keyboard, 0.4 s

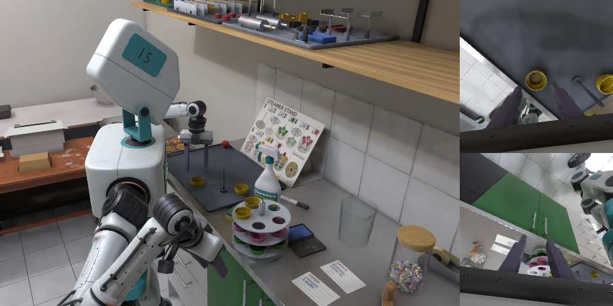R -26 666 751, 29 86 41, -81 -1 59, 44. L -125 795 1485, -1 99 -14, 100 0 -9, 65. Base. Camera 878, 1 43 90, 100 -2 0

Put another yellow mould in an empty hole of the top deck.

L> d1 f37
